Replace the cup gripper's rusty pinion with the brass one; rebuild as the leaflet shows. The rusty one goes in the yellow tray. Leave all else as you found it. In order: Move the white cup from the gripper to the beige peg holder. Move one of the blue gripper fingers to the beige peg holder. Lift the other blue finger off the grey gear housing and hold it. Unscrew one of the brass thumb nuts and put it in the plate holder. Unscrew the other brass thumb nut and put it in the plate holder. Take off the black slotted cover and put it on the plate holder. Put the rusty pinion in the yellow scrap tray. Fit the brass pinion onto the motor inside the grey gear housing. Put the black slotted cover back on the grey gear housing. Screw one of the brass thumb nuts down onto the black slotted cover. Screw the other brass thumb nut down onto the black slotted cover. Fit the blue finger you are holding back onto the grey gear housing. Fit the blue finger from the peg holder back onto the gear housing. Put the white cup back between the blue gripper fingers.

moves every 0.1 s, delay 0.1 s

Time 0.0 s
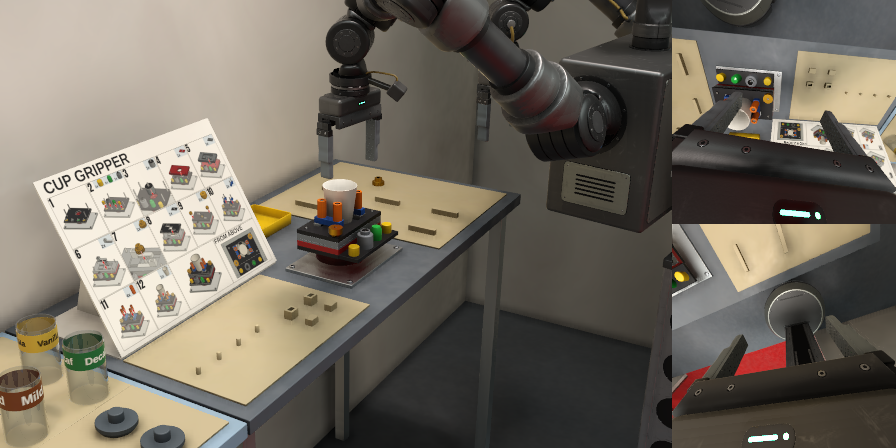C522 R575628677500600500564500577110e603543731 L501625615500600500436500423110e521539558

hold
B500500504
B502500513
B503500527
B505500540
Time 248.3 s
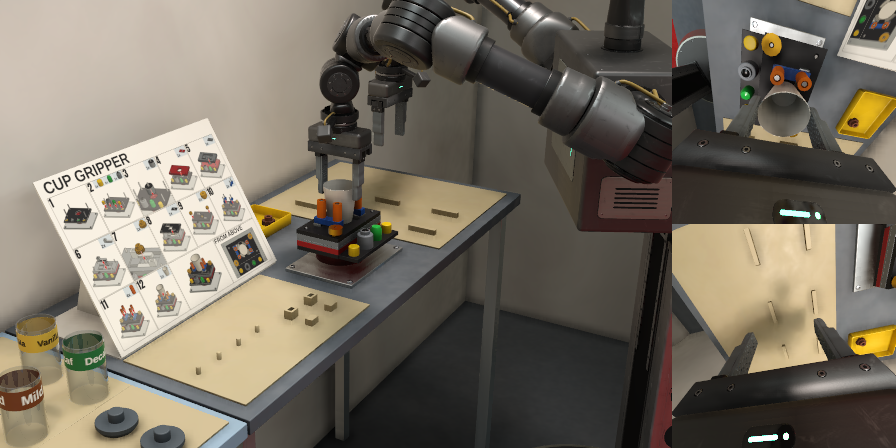C522 R524642711500600500446500416080e557555760 L497650648500600500415500552063e525562595

hold
hold
hold
hold
hold
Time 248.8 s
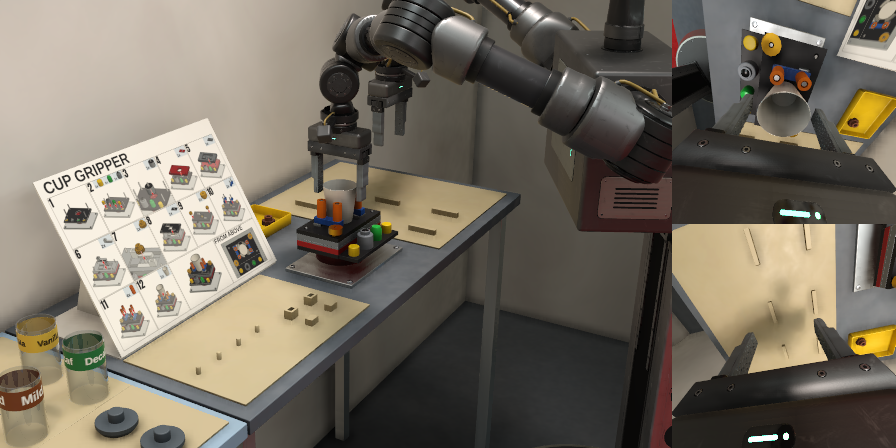C522 R524642711500600500446500416080e557555760 L497650648500600500415500552082e525562595

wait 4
L500497499
L500493499
L500485500
L500475500e509482501
L499468497
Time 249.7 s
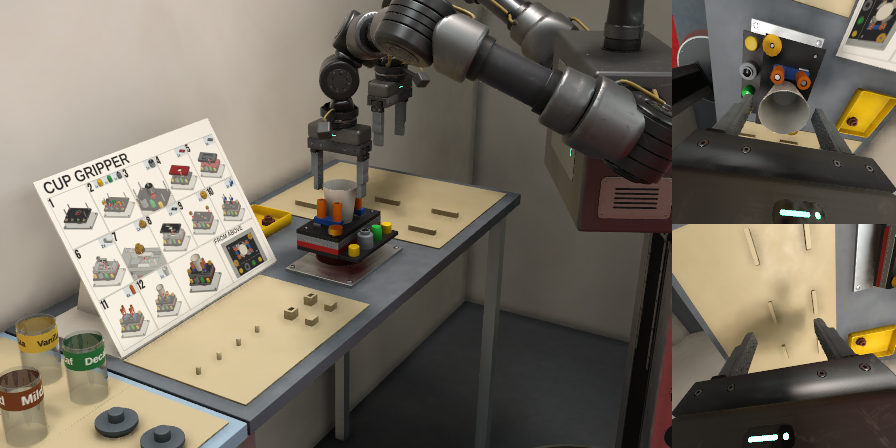C522 R524642711500600500446500416080e557555760 L497647648500600500415500552082e526561595

L497466492
L493470481500500500518
L488477470
L484482460
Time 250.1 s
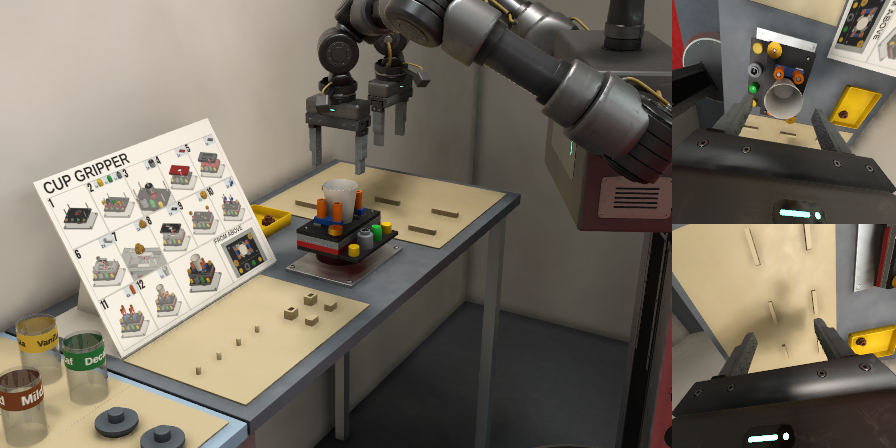C522 R524642712500600500446500416080e557555760 L496634645500600500415500552082e529552593

L482484456
L482484458
L485487464
L489490472
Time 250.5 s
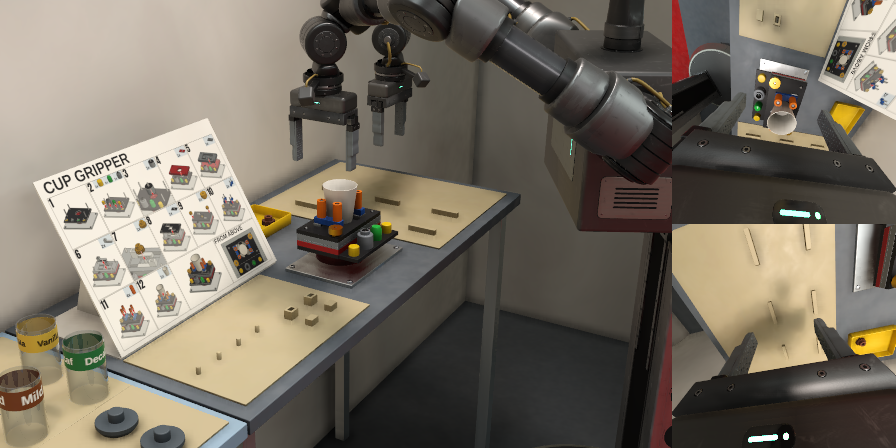C522 R524642711500600500446500416080e557555760 L489628629500600501415500552100e530548581

L493493481
L496496490
L498498496
hold
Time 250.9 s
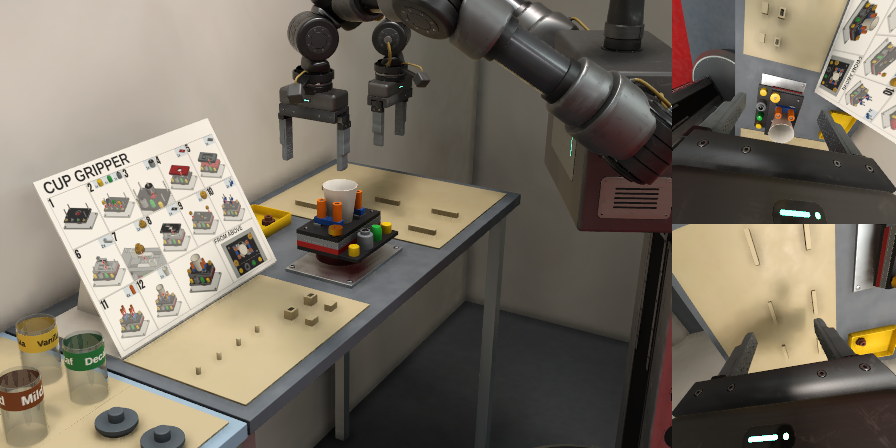C522 R524642711500600500446500416080e557555760 L486625620500600500415500552100e531547576

hold
hold
hold
hold
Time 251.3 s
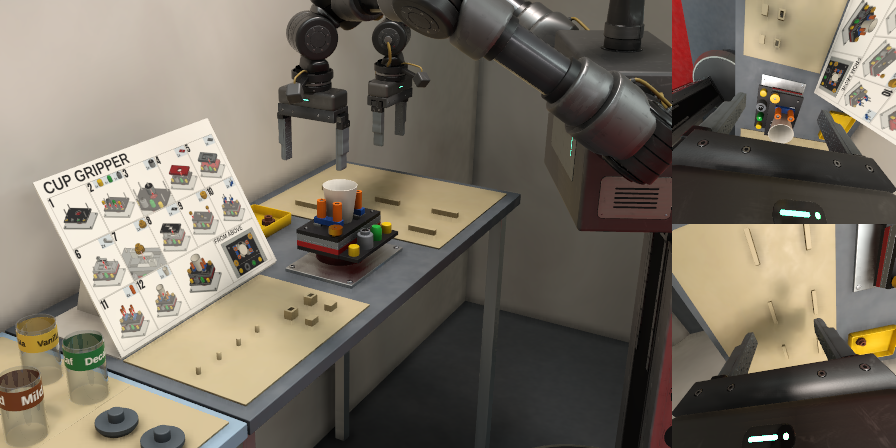C522 R524642711500600500446500416080e557555760 L486624620500600500415500552100e531547576

hold
hold
hold
hold
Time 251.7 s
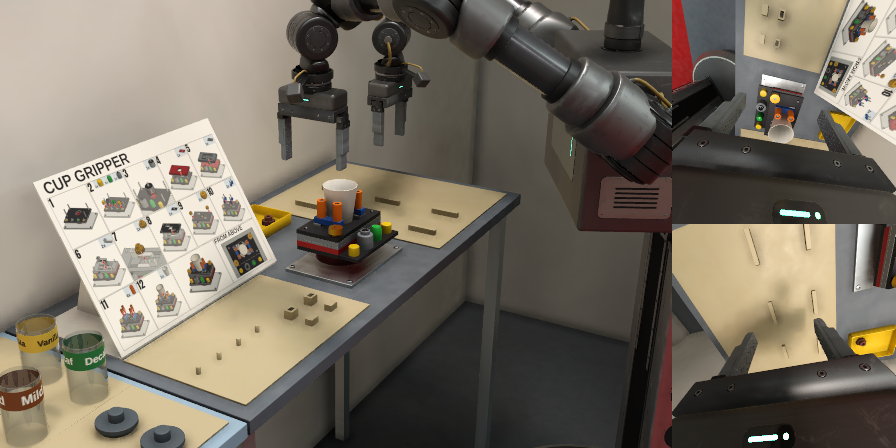C522 R524642711500600500446500416080e557555760 L486624620500600500415500552100e531547576

done
